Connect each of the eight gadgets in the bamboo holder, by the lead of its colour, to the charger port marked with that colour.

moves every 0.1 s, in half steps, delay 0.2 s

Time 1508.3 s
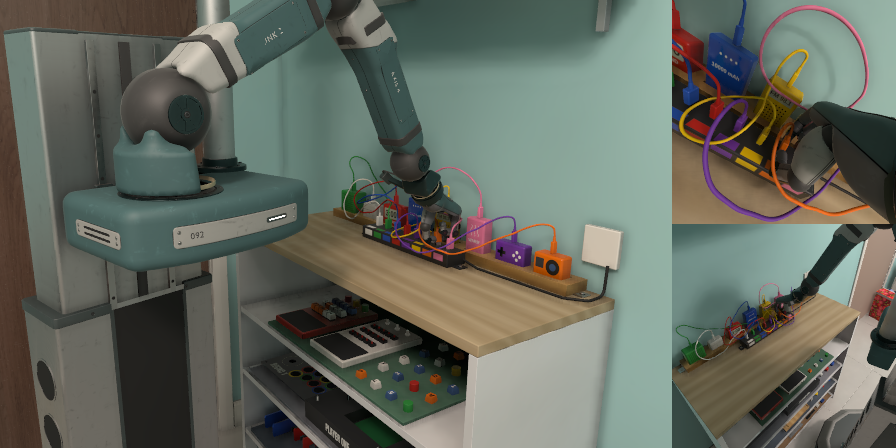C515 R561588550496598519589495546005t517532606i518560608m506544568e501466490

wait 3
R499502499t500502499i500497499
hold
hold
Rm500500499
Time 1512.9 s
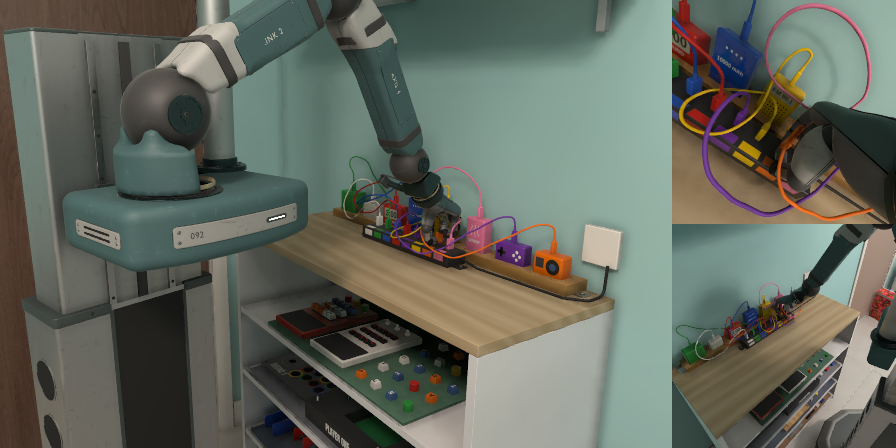C515 R561589549499599516586492551004t518534605i518560607m506545563e501467490

Rt500509496i502490495
R499508499t500510496i502489495
R497510500
hold
R499508499
hold
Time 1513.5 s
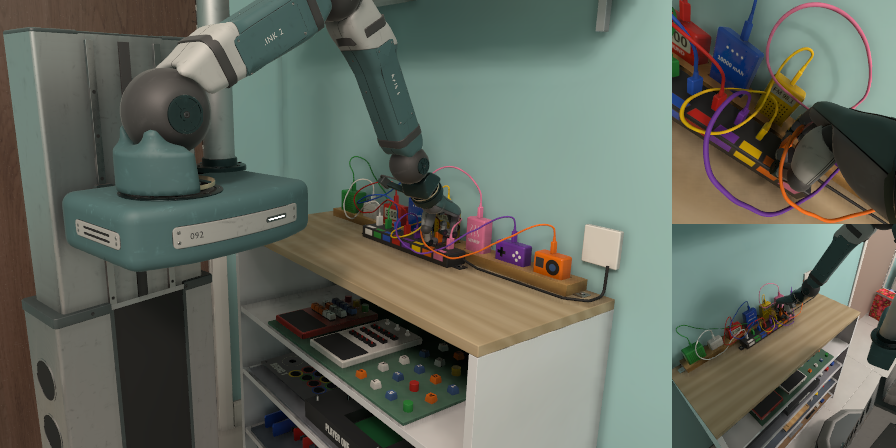C515 R561589549499599516586492551003t518535605i518559607m506545563e501467491

hold
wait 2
R499510499t502513494i503486493
R499512499
R499512499t502514494
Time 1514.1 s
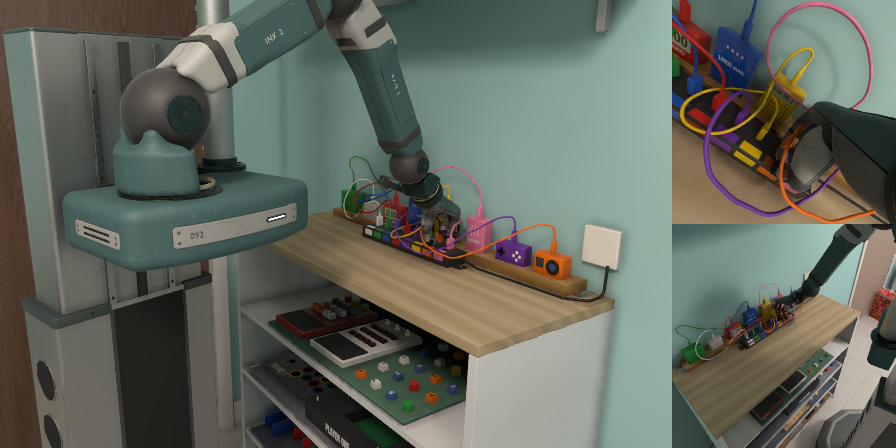C515 R561589549499599516586492551003t518535605i518559607m506545563e501467491

R497512497
R497514497
hold
R499514499
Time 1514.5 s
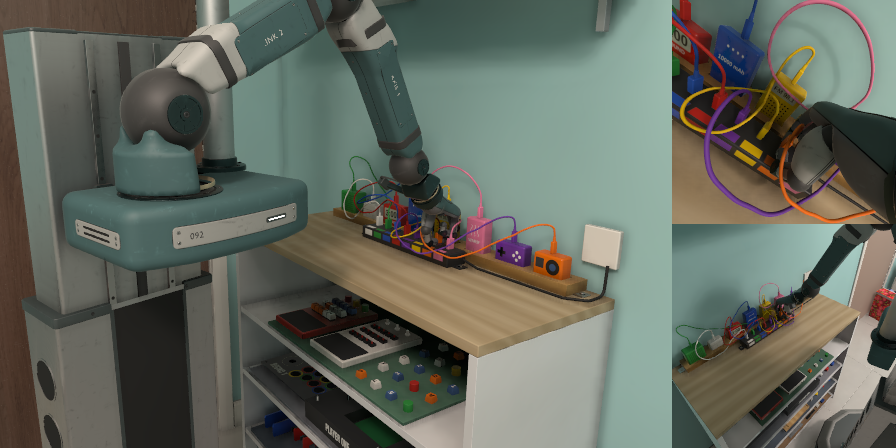C515 R561590549500599516585492551002t518535604i518560607m506545563e501468491

hold
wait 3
R499514499t502520489i504480487
R499516499t503523486i505477484
R499518499
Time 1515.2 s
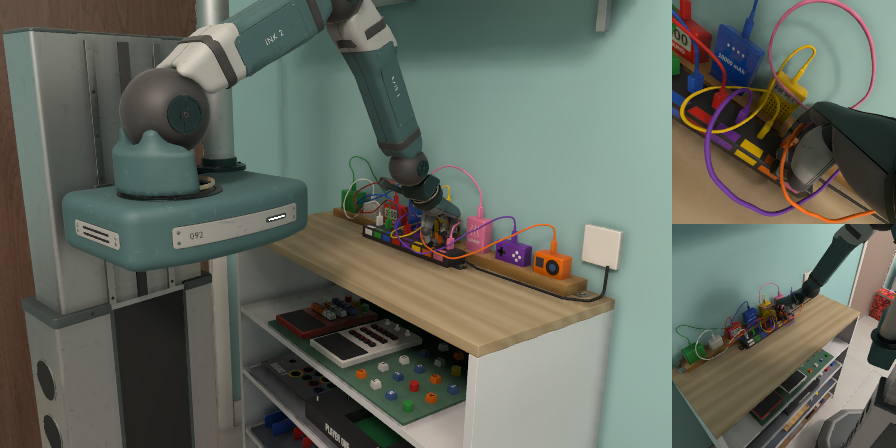C515 R561590549500599516585492551002t518535604i519559606m506545563e501468491

R499518499t504523486i505476485
hold
hold
hold
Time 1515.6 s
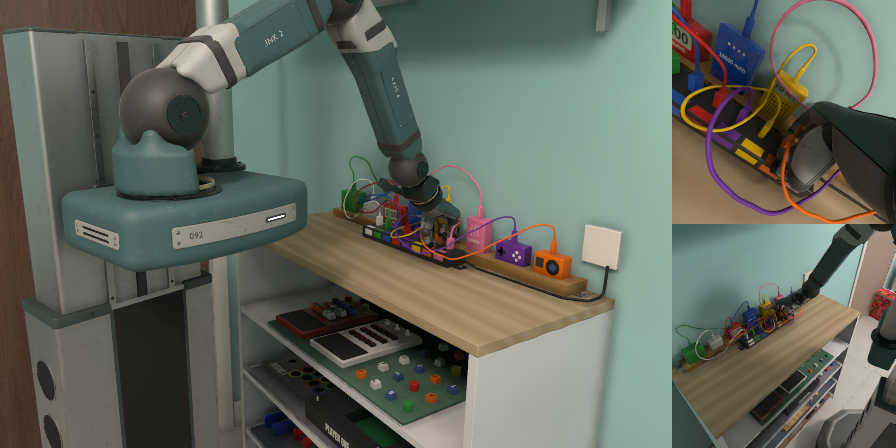C515 R561590549500599516585492551002t518536603i518560606m506545563e502468491

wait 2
R499512499
R500508500
R500504500
R500502500
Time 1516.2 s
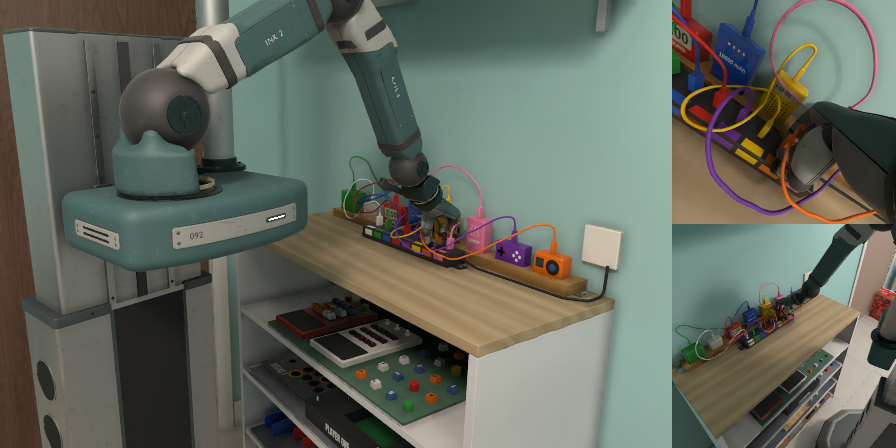C515 R561590549499599516585492551002t518536604i518560606m506545563e501468491

R500500500
hold
Rt504524485
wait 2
R501500501t503522486i505478485
Rt502511494i503487493m500499504
Rt500499500i500500499m500499508
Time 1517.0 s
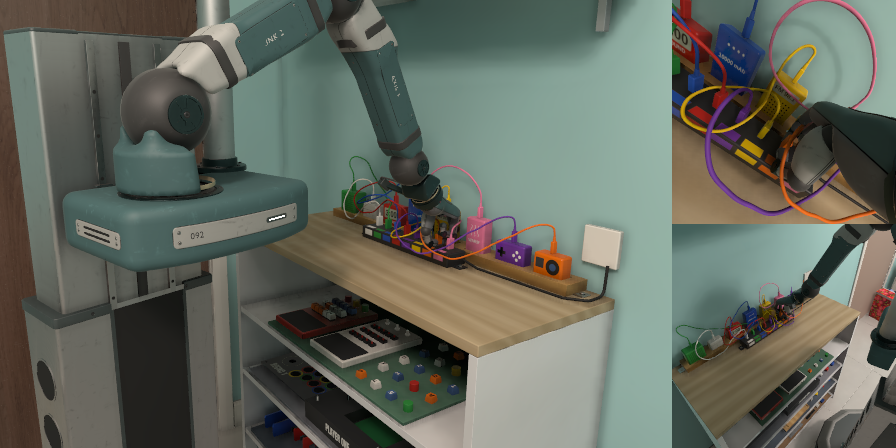C515 R561590549499599516586492551001t518536605i518559607m506545563e501468491

Rt500493503i498505501m500500508
Rt499493503i494506500m500500508
Rt499493502m500500507
Rm499499506
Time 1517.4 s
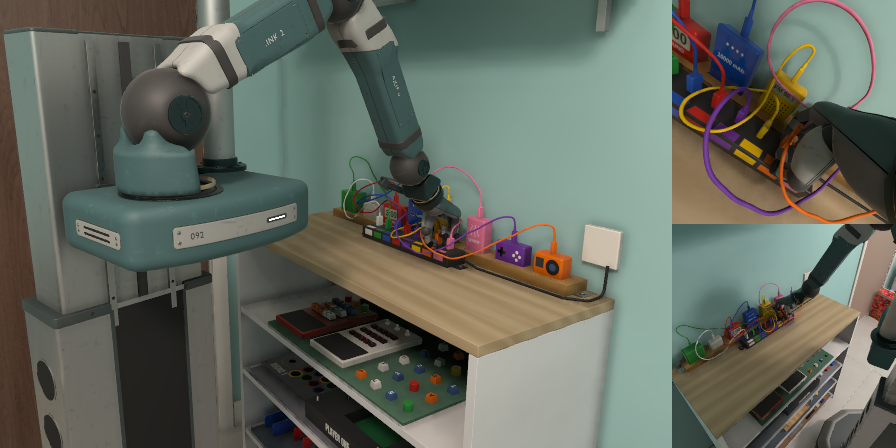C515 R561590549499599516586492551006t518533606i519562608m507544571e501468491

Rt500495501i500499500
Ri500499500
Rm500500501
hold
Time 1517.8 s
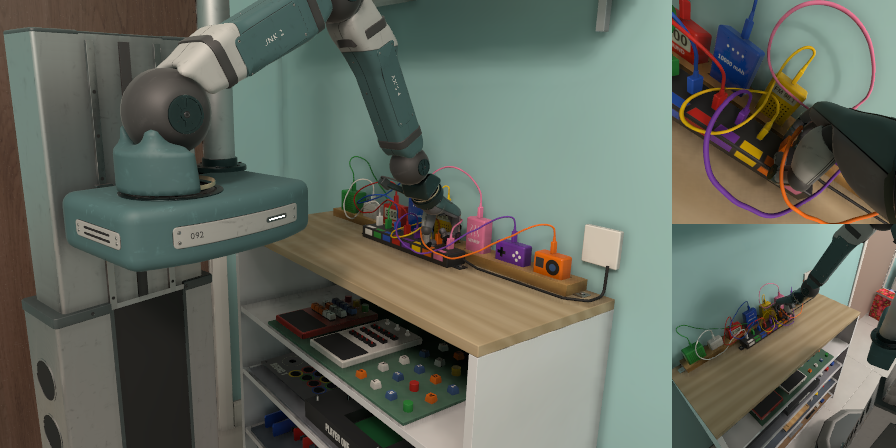C515 R561590549499599516586492551011t517528606i517565608m506543578e501468491

R500502500m500500499
R500498500t500498501
R500496500501502501500m500501498
R500492500t500500501m500500499
R500490500500502503500t500502500m500500499
R500492500500502503500m500500499
hold
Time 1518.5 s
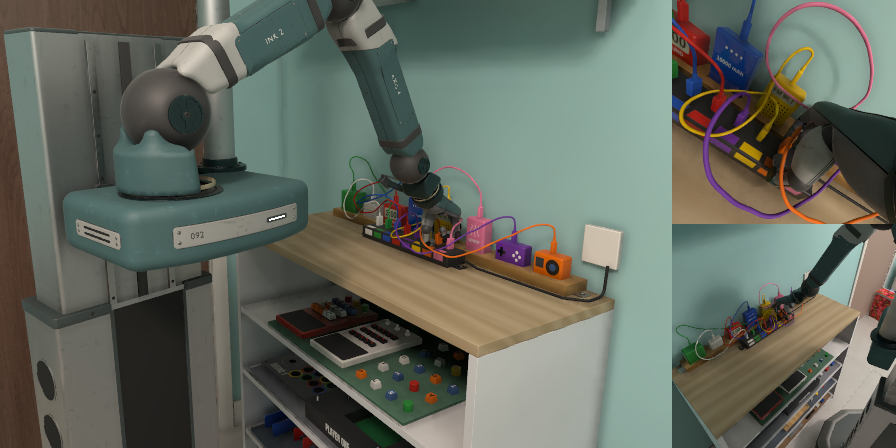C515 R561588550498599516586493550012t517527607i518565608m506543576e501467490

Rt500501500m500501499
hold
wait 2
R500500500499498499500t500505500i500495500
hold
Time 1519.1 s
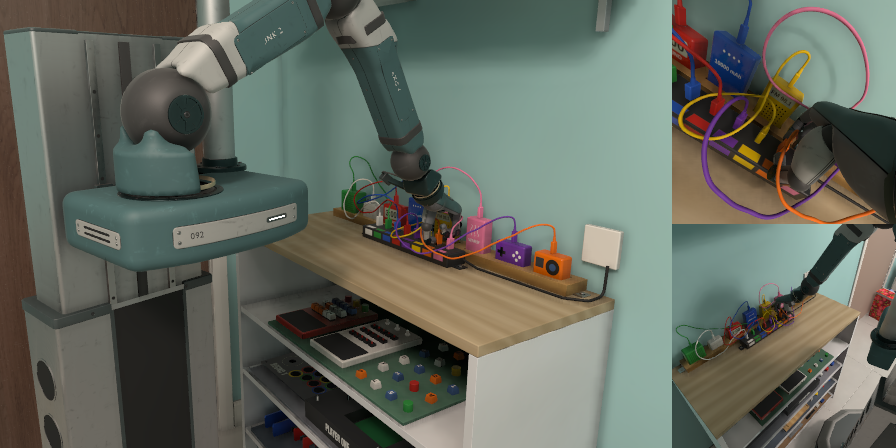C515 R561588550498599516587494550011t517529607i518565608m506544574e501466490

R499500501497498500500
Rt500498499i500495500
Rt500499499i500498499
Rt501503497i501495497m500500498
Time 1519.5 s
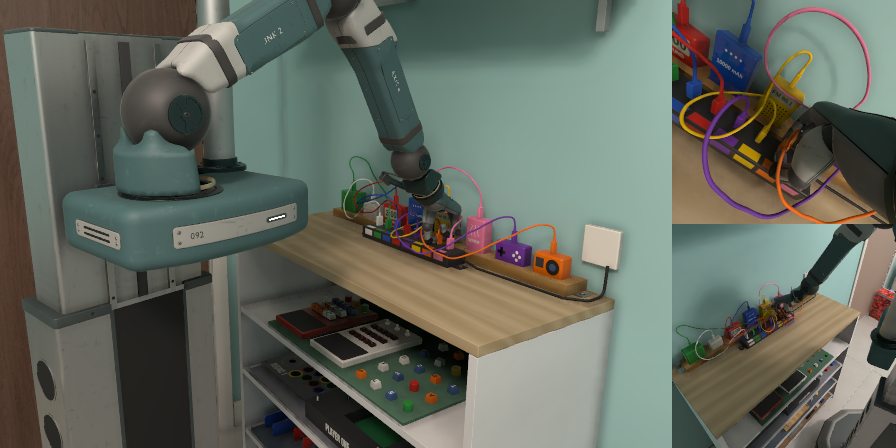C515 R561588550498599515586494551005t517532607i518561608m506544574e501466490

R499500499t501509496i501492495m500500497
Rm500500497
Ri502492496m500500497
Rt501508496m500500497
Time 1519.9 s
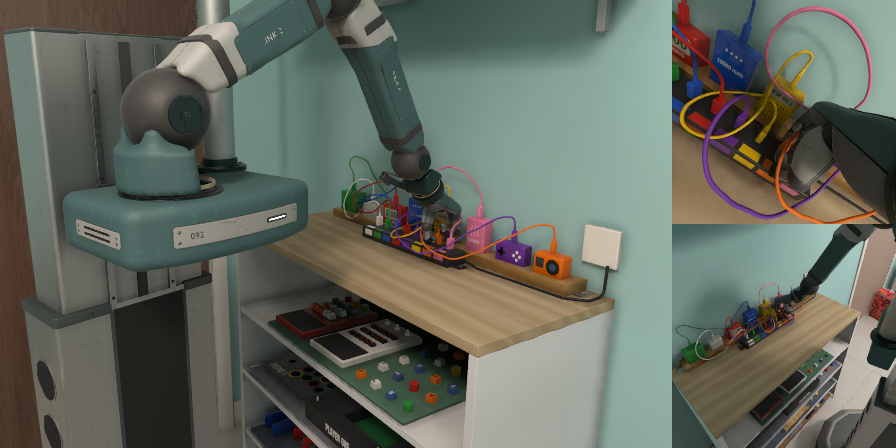C515 R561588550498599515586494551005t517532606i518559607m506544571e501466490

Ri502491496m500500497
Rt501508496m500500497
Rt501511495i501488494m500500497
R500502500t502519489i503481488m500500497
R500504500t503526483i505475482m500500497
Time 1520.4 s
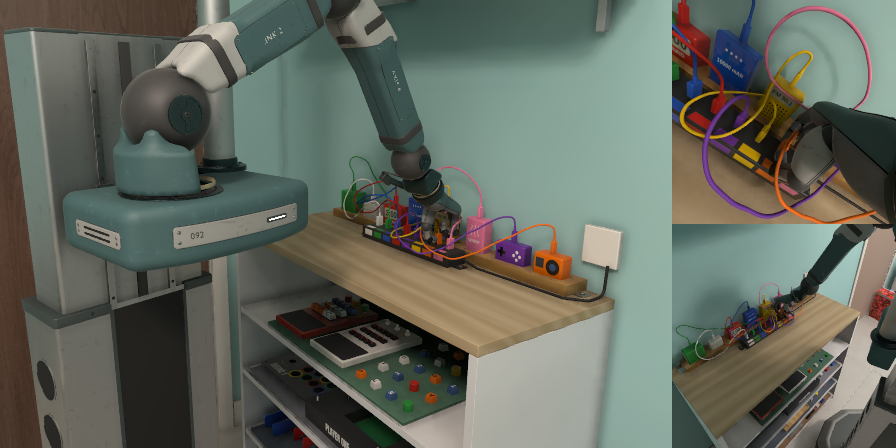C515 R561588550498599515586494551004t518533606i519559608m506544568e501466490

R500506500t504527482
R500508500i506475481m500501498
R499510501500500500500
R499512501
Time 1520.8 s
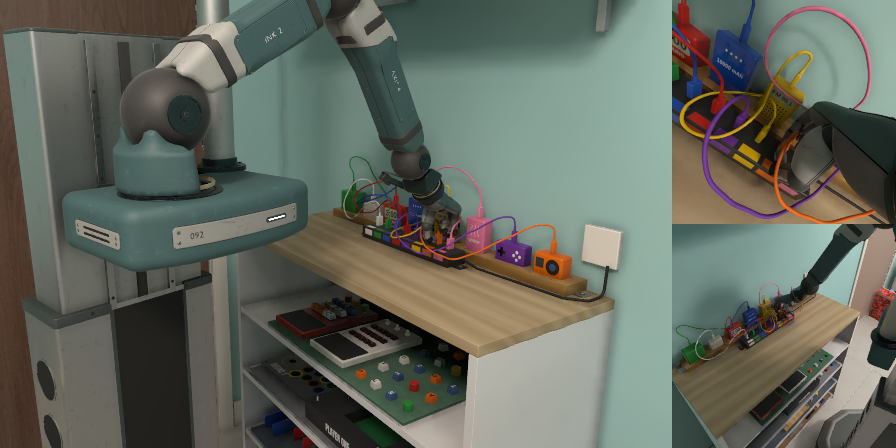C515 R561588550498599515586494551004t518533607i519559608m506544564e501466490

R500514500
R500516500
R499516501
R499516501
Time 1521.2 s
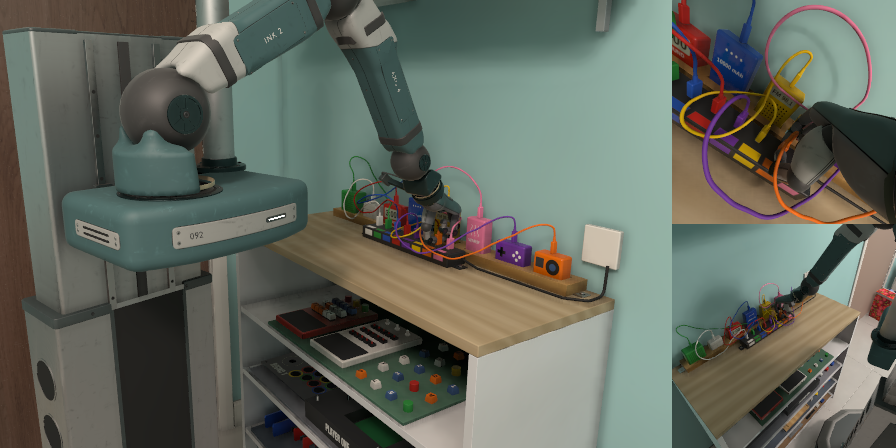C515 R561588550498599515586494551005t518533607i518559608m506545563e501467490

hold
hold
R500516500
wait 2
R500518500
R499520501
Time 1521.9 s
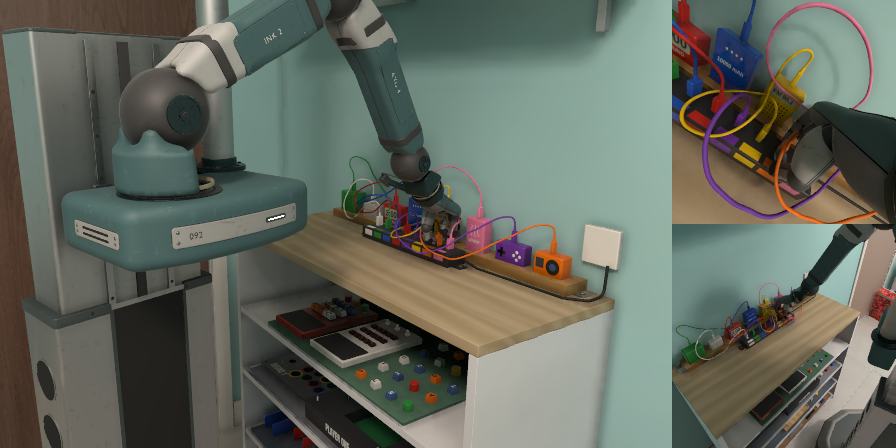C515 R561589550498599515586494551005t518533607i518559608m506545563e501467491

R499522501
R499524501
hold
hold
hold
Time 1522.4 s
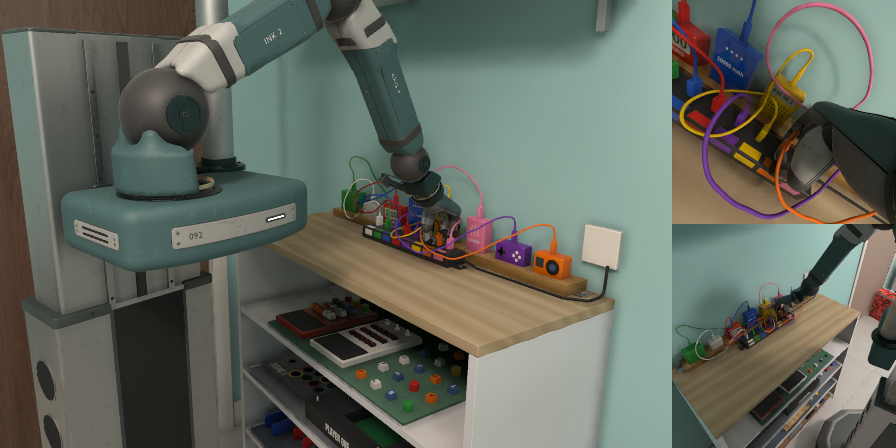C515 R561589550498599516586493551005t518533606i518560608m506545563e501467491

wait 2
R500518500
R500512500
R500506500
R499500499
hold
R499500499
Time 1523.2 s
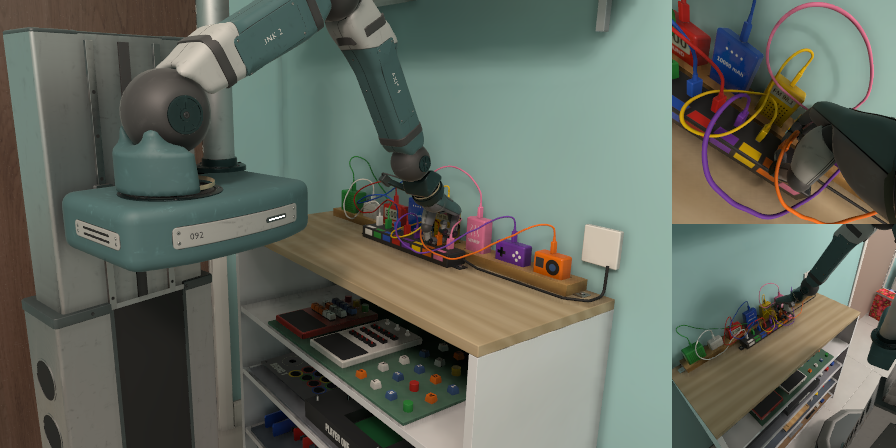C515 R561588550498599515586494551004t518533607i518559608m506545563e501467490

hold
Rt503527480i506474480m500500499
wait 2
Rt503525483i506476482m500500501
Rt501515492i503486491m500499505
Rt500502499i500499498m500498510
Rt500497501i500504499m500500508
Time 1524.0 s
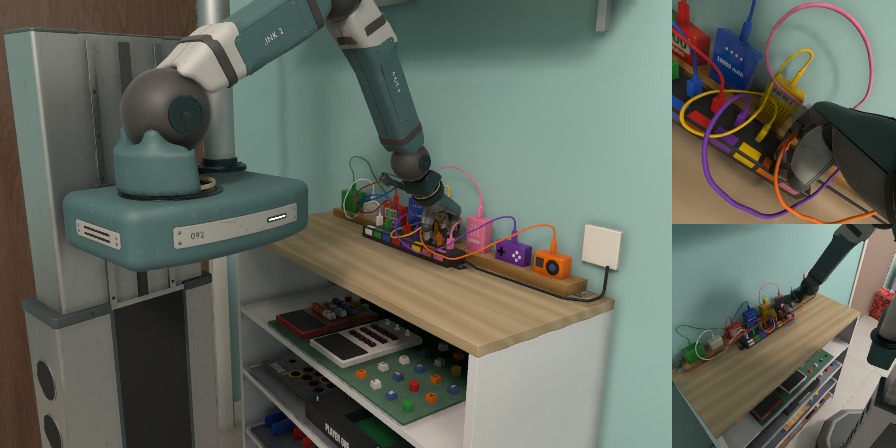C515 R561588549498599515586494551004t518533607i518559609m506545563e501467490

R499500499t500496501i500505499m500500507
Rt499496500
Rt500498499m500500503
Rt500500499i499500500m500500503
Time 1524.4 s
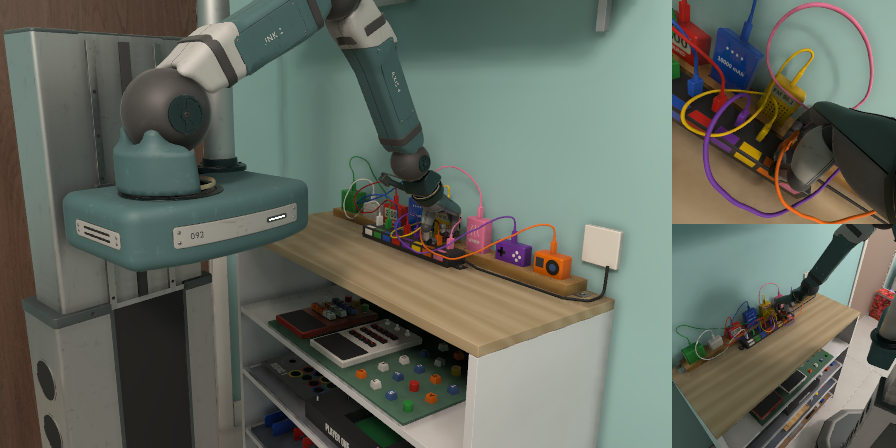C515 R561588549498599515586494551008t518531608i518564608m506544573e501467490

R500498500i500499500
R500490500i500499500
R500480500
R500472497
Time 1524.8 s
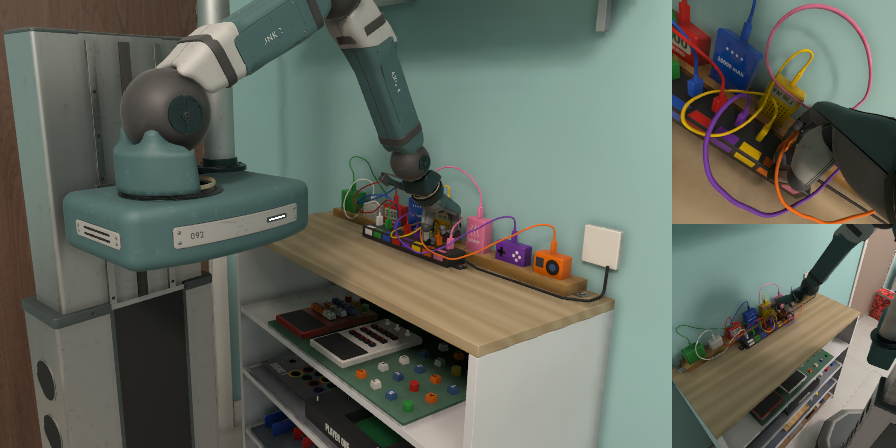C515 R561588549498599515586494551009t518530607i518564608m506544576e500466490

R500468497m500500499
R501462493
R500456489
R490450484500500500500m500500499
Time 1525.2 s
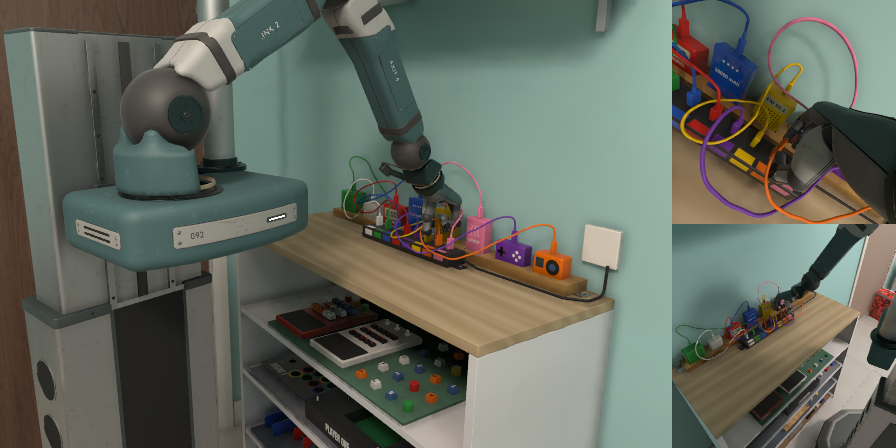C515 R561581549498599515586494551009t518530607i518564608m506544575e498461488

R477450480
R459464470
R446482463
R460494475
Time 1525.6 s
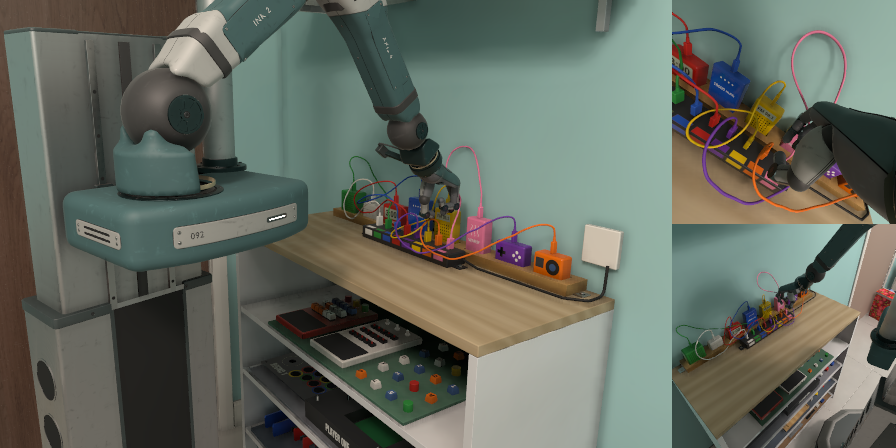C515 R556571544498599515586494551009t518530607i518564608m506544574e493453483

hold
hold
hold
hold
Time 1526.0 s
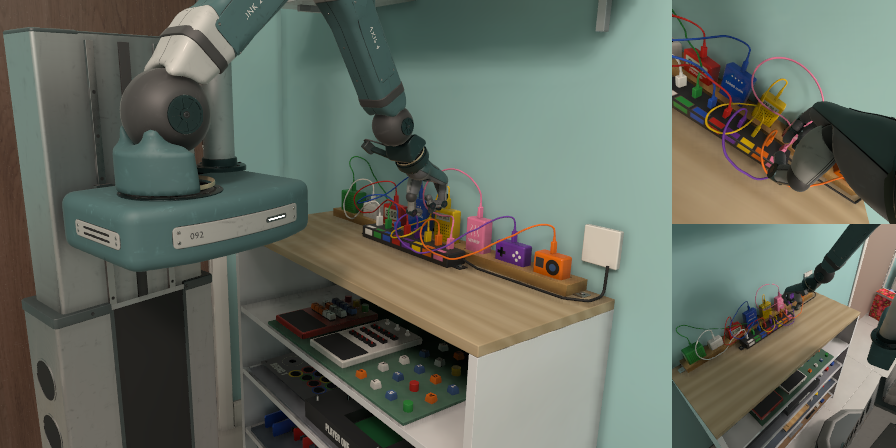C515 R551571541498599515586494551009t518530607i518564608m506544574e490450481

hold
R494514520500498500500t500498500i500502500
R493526538501496501500
R503528542501496501500
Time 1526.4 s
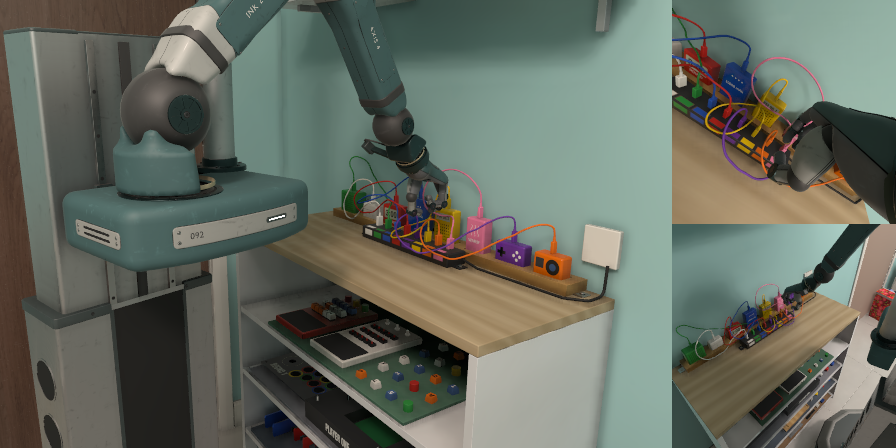C515 R551572542498599515585494552009t518530607i518564608m506544574e490451482

R516522538
R523516531
R526512528503502500500
R523516523
